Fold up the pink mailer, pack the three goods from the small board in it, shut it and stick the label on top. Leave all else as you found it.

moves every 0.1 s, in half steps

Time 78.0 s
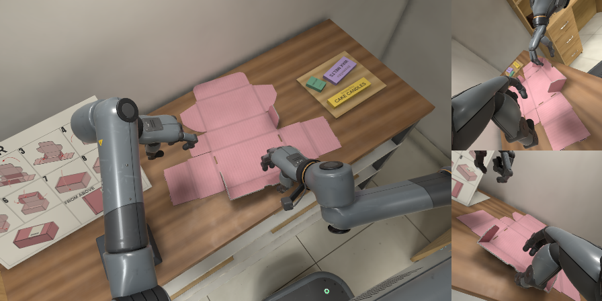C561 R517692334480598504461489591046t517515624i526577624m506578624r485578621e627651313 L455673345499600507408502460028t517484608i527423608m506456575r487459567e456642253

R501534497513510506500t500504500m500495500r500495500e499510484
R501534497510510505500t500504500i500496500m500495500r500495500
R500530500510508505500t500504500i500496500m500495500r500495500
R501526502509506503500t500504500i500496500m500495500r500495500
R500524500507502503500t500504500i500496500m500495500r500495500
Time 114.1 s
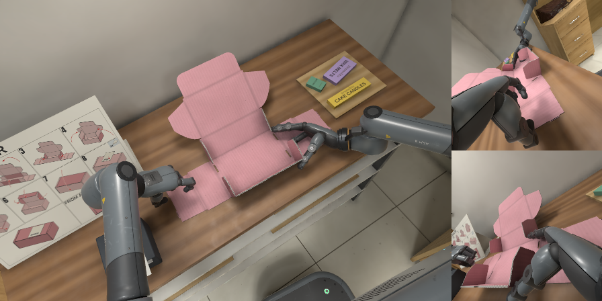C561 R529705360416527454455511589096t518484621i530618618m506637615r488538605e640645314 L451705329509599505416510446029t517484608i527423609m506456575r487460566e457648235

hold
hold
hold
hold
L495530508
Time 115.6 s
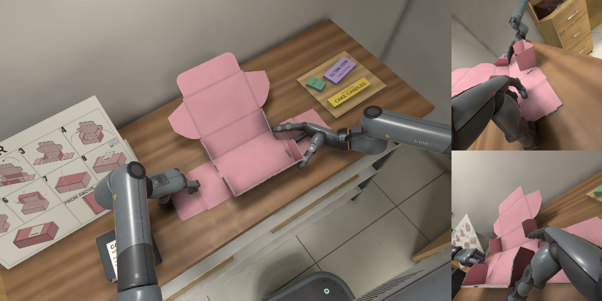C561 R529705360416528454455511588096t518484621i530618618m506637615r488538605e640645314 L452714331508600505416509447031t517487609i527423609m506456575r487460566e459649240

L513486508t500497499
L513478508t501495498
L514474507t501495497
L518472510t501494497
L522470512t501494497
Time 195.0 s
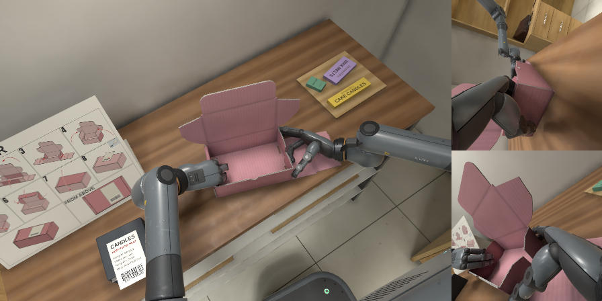C561 R526705355412527460462511592096t515482620i532632608m506626620r488534602e640648308 L477707345512581557403520491019t512482624i524447619m506447619r486456556e467655235

Rm500495502r500503502 Lt503484500i499506500m500503502
Lt504481499m500504501
Lt504480498i499511494m500510493
Lt505478495
Lt505476494
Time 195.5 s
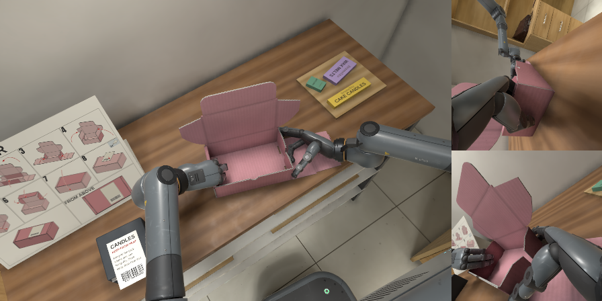C561 R526705355412527461462511592096t515483620i532631608m506626620r488536603e640648308 L477707345511581558402520491006t514472624i524450619m506450619r486456556e467655235

hold
hold
hold
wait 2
L497524499t502488498i500505497m500504497r500500501
L497512499t500501500i500501500m500501500r500500501
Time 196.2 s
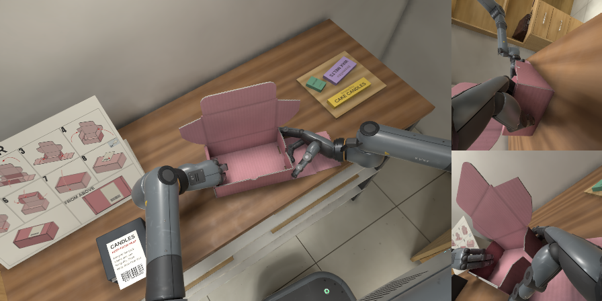C561 R526705355412527461462511592096t515482620i532631609m506626620r488535603e640648308 L476707345511581557402519491007t514472625i524449619m506449619r486456557e467655235

Ri500498502m500501499r500506505 L500502500i500499500m500499500r500500501
Ri499495504m500502499r499509507 L500494500t500501500i500499500m500499500r500500501
Ri499495504m500503499r499509507 L499492503t501501500i500498500m500498500r500500499
Ri499495504r499509506 L499494503t501499499i500498500m500498500r500501500
Rm500499500r499509505 Lm500498500
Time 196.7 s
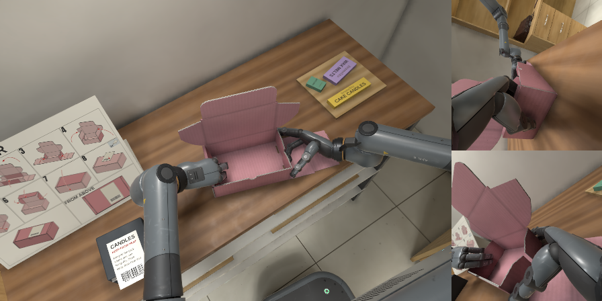C561 R525705355412527461462512592096t515484620i532631609m506629619r488540607e641647309 L476705345512582555403521490016t514478625i524445620m506446619r486457557e466655235

Rr499507504 Lt501497499
Lt501496499
Lt501495499r500499500
Ri499495504m500491504r500498498
Ri499491506m500487505r500496496 Lt503491499i501489504m500492505r500503509
Rr500496496 Lt503488498i501491504m500493504
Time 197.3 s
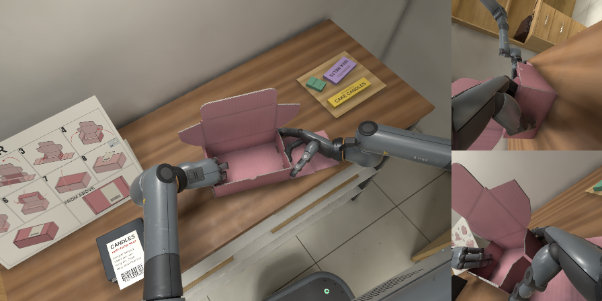C561 R525705356412527461463512592096t515483620i532628611m506624620r488538605e640647309 L476705345512582555403521490018t515477624i525442621m506443621r487457559e466655235

Rt501510503i499494504m500491503 Lt502486497i500496502m500497502r500502504
Rt501512504i500498502m500493503r500501501 Lt501487497i500504499m500502499r500500497
Rr500505504 L504500500t501489498m500502500r500500497
Rt501512504r499508506 Li500504499r500500497
Li500502500r500500497
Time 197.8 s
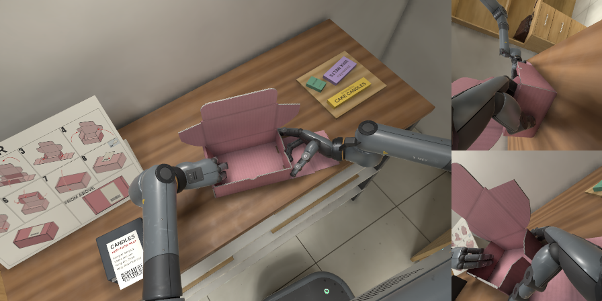C561 R525705356412527461463511592096t515483620i531628612m506624621r488538605e640648308 L476705345512582555403520490018t515473624i525438623m506440623r487459561e466655235

Lt501491498i500501500
Lt501492498i500499500m500499500r500499497
Lt501494499i500498500m500498500r500499499
Lt501495499i500497501r500499500
Li500499500r500500502
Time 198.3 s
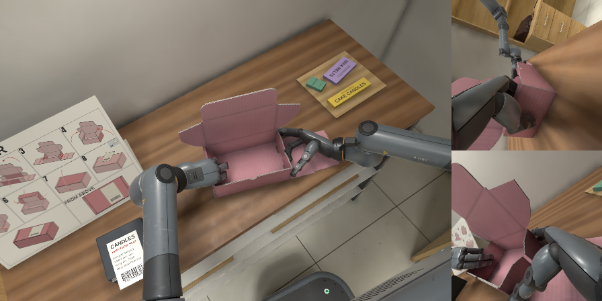C561 R525705356412527461463512592096t515483620i531628612m506624621r488539606e640647309 L476705345512582555403520490020t515474624i525436624m506439623r487458558e466655235

Lt501492498i500502499m500501500
Li500503499r500499500
Lt502491500i499506500m500507500
Lt503482498i499512496m500512494r500500499
Lm500512494
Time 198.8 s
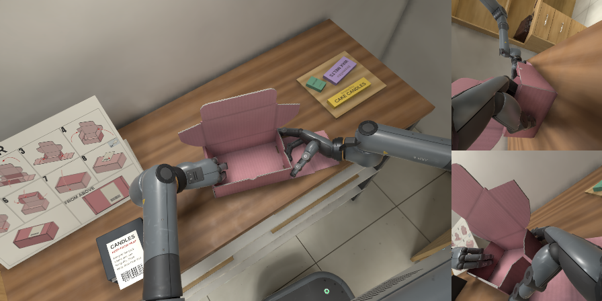C561 R525705356412527461463512592096t515483620i531628612m506624621r488539606e640647309 L476705345512582555403520490015t516474625i525442623m506444623r487458559e466655235

Li499508496m500511493
Rr500500501 Li500505498m500511493
hold
Li500503499
Rr500502501 Li500502499
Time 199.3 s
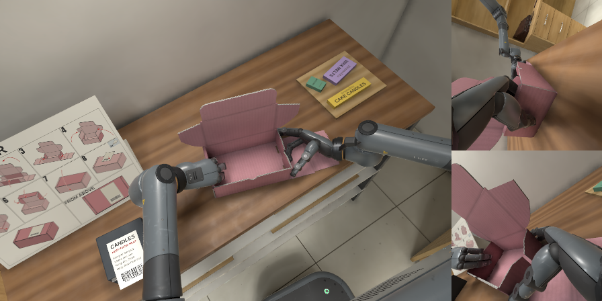C561 R525705356412527461462511592096t515483620i531627612m506623621r488538606e640648309 L476705345511583555403520490007t516473625i524448620m506450620r487458559e466655235

Rr500504501
Rr500505501
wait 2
L502508503
L499518506
L500524504499498498500
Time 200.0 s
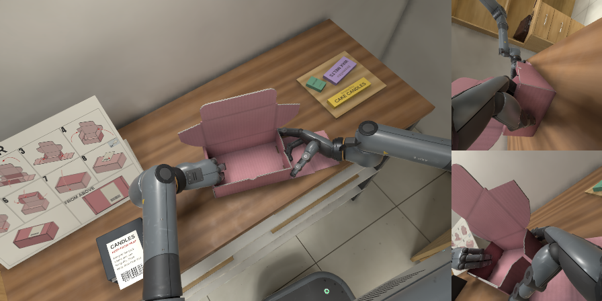C561 R525705356412527461463511592096t515483620i531628611m506624620r488539605e640648309 L475706345511582556403520490006t515472625i524449620m506450619r487458559e466655235

L500532504499498498500
L499536503
L499538503
L499538503
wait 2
L496538500
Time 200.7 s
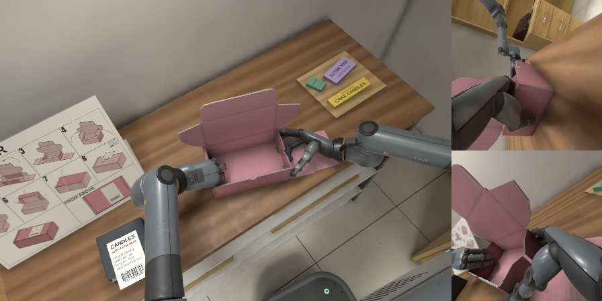C561 R525705356412527461462511592096t515484621i532628611m506625620r488540605e640648309 L475707345510582557402519490006t515472625i524449620m506450618r486457557e466655235

L494538502
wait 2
Lt498511498i500501500m500501500r500500501
Lt499509498i500501500
Lt499509497i500500499r500500501
Lt499508499i500499500
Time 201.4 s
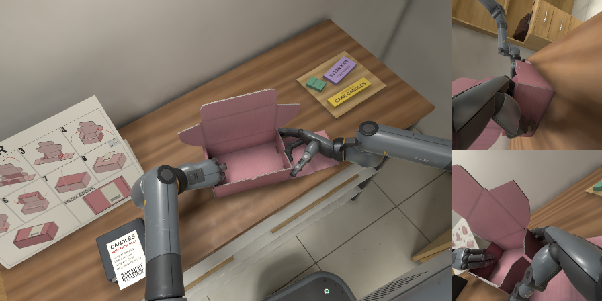C561 R525705356412527461462512592096t515484621i532628611m506625620r488540605e640648309 L476707345511581557403520490015t514481623i524449619m506450619r486457556e467655236

Lt499503500m500500499
Lt500499502
hold
Lm500501500
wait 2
Lt502488499i499511494m500500502
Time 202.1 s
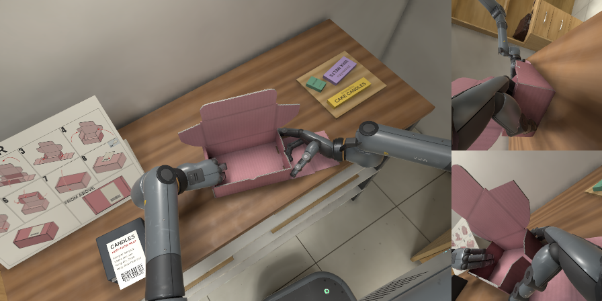C561 R525705355412527461462512592096t515484621i532628611m506625620r488540605e640648309 L476707345511581557403520490016t514481625i524448620m506449618r486457556e467655236

Lt503482499m500507495
Lt503482499i499511494m500510493
Lt503482498i499511493m500510492
Lt504478495m500510492
Lt505472492
Lt506471491
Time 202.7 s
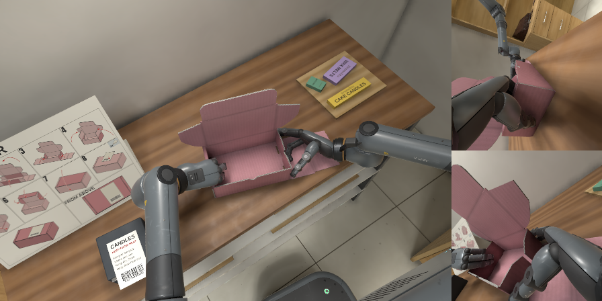C561 R525705355412527461462512592096t515484621i532628611m506625620r488540605e640648309 L476707345510581557402519490006t515474625i524452618m506451618r486457556e467655235

Lt506470490
L492536498t506469489
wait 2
L494524499493498500500
L497512499492496503500
L499504498493492507500
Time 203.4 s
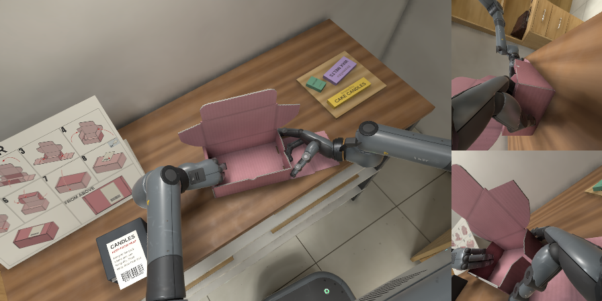C561 R525705356412527461463512592096t515484620i532628611m506624620r488539605e640648309 L476707346507582557402517488005t516473625i524451618m506451618r486457556e467655234

L502498499492490513500
L503498501492488517500
L503500501493486519500
L503508501495488515500
L501514502498494511500m500509494
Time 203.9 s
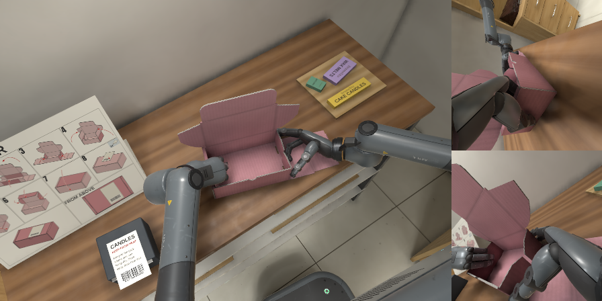C561 R525705356412527460462512592096t514483620i531627612m506624621r488539605e640648309 L476707345488585551403501477004t516472625i524452617m506452616r486457557e467656231

L500518500499496506500
L500522500499496503500
L499524498
L497524499497500499500
hold
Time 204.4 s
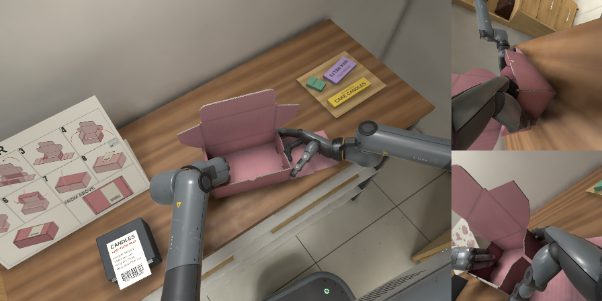C561 R525705356412527460462511592096t514484620i531627612m506624621r488540605e640648309 L476708346483584551403497474003t515473625i524453616m506452615r486457557e468656231

hold
L497528499497500499500
L497532499496498500500
L496534498
L496534498
hold
L496534498496502498500
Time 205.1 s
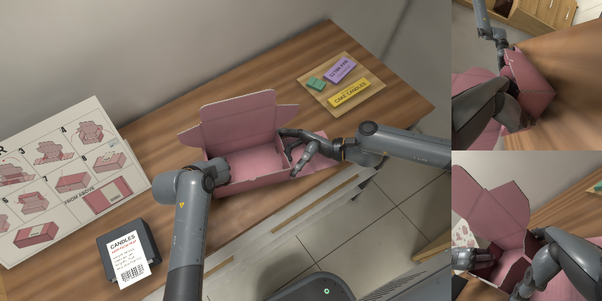C561 R525705355412527460462511592096t514484620i531628612m506624621r488540605e640648309 L476708346481584551404495473003t515473625i524454616m506453615r486456556e469656231

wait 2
Lt499506500i500501500m500501500r500500501
Lt498510499
Lt498512499
Lm500499500r500500501
Lt500501500i500499500
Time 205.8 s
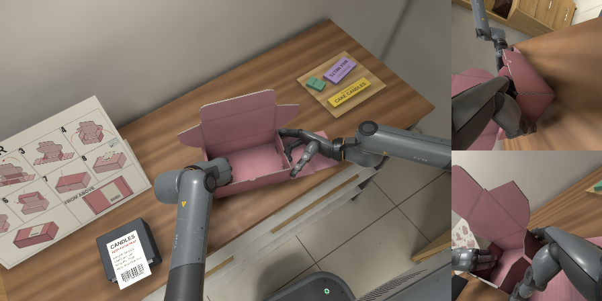C561 R525705355412527460462512592096t514484621i531628612m506624621r488540605e640648309 L477709346482584551404495474014t513485624i524455616m506454615r486457556e469657231

Lt502491501
L486522497
Lt502491501
Lt503489500
Lt503486499
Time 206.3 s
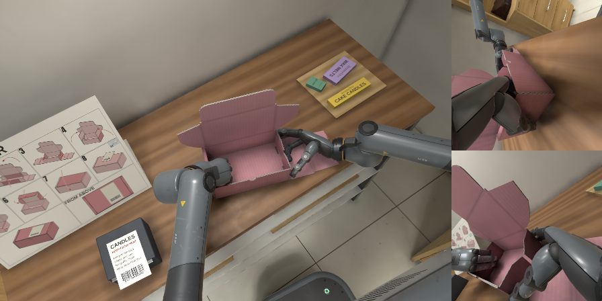C561 R525705355412527460462512592096t514484621i531628612m506624621r488540605e640648309 L477709346482584551403494476010t513479625i524454616m506453615r486456556e468656232

Lt504484498
L490524499t504484498
Ri500502499m500502499r500499501 Lt504483497
Ri500503498m500504499r500498501
Ri500503498m500504498r500497501
Rm500502499r500496500
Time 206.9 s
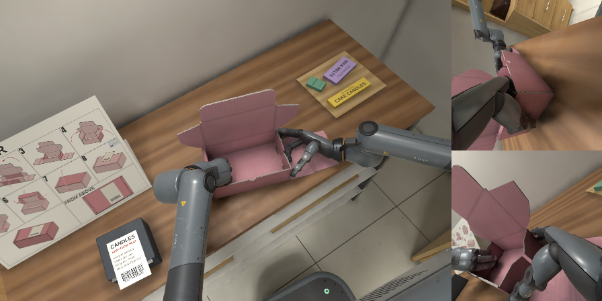C561 R525705355412527460462511592096t515485621i532630610m506628619r488539607e640648309 L477709346481584551403493476007t514477625i524453616m506453615r486456557e468656231

Rt502511503i500499500m500499500
Rt502512503i500499501m500498501r500498498
hold
Rr500504500
Ri500499501m500498501r499506500
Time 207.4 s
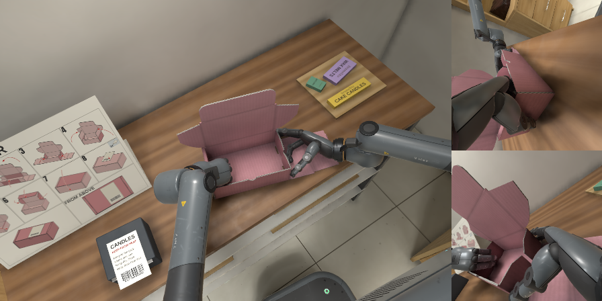C561 R525705355412527460462511592096t515487622i532630610m506627619r488539606e640648308 L477709346481584551403493476007t514477625i524453616m506453615r486456557e468656232

Rm500496502
Rm500494502r500505501
Rm500492503r500504503
Rm500491504r500503504
L492522498t503490499i501484509m500488510r501504510
L492512498498498489500i501486509m500490510
L493500500500500486500i501490506m500494507
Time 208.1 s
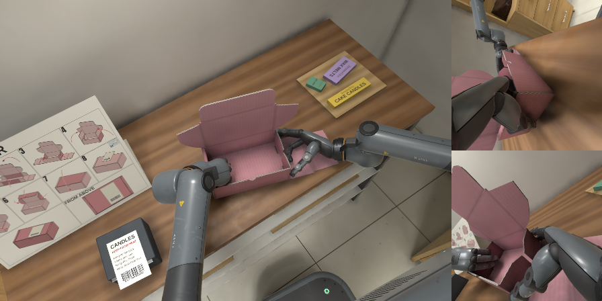C561 R525705355412527460462512592096t515488621i532630610m506626620r488539606e640648309 L476709345483585550403495476018t514476625i525440624m506443624r487459564e468656231

L491492501502504484500i500501501m500502501
Rm500499500r500499500 L496486500502508482500i500505500m500499500
Ri500498501 L496486500504510481500m500500499
Rm500498501 L496492500506510480500t502482497i500502499m500503499
Ri500498501m500496502 L496504500503506486500t503469491i499507496m500509496r500500497
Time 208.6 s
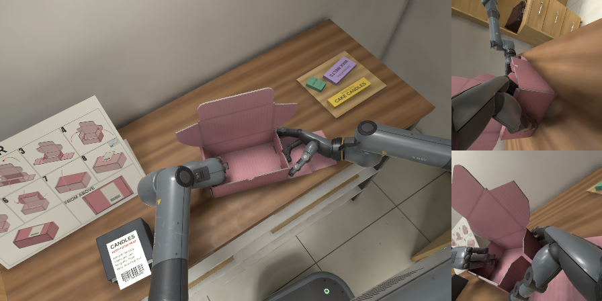C561 R524705355412527460462511592096t515488622i531628611m506627619r488539606e640648309 L476707345499584554402510483019t516479626i524442625m506445624r487458568e466655232

Ri500499501m500495502 L496514500t504457485i499512495m500514494
Ri500499501m500494503 L497520499t504455483m500512494r500500497
L500526500t504457484i500506498m500508496r500501496
L500526500t504459484i500501499m500504497r500501496
L502526499t505460484i500503498m500504497r500502496
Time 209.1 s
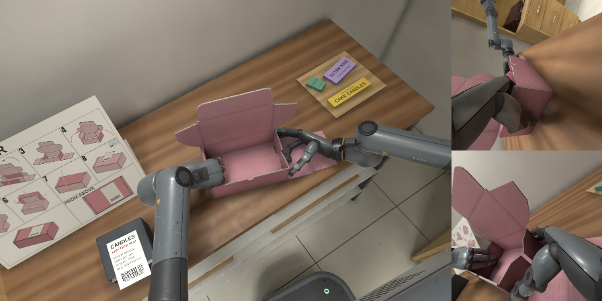C561 R524705355412527460462511592096t515489622i531628611m506626620r488539606e640648308 L475708345497584554402507483005t515474625i524452621m506453620r486452566e466655233

L503526501501502490500t505461485r500502496
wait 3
L504524500t505465487i500501499m500503498
Lt504468489i500500501m500502499
Lt504470490i500499500
Lt504471491i500499501m500501500
L504524500t504472492
Lt504473492i500499501
Lm500501500
Lt503474492i500499500
